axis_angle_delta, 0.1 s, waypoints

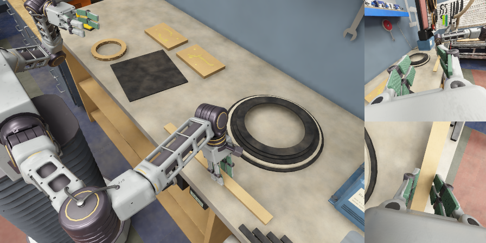R 491 -623 72, 1 -33 -95, -100 -2 -1, 35. L 393 -5 372, 39 -92 -9, -91 -40 12, 65. Camera 109 -891 861, 41 51 -76, 78 -63 0

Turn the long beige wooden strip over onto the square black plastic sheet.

right position: 0.8 4.1 5.0; rotation: 0.09 -0.76 0.64 13.4; gripper: 2.5
left position: 2.3 3.5 -1.5; rotation: -0.19 0.98 0.00 5.7; gripper: 6.4
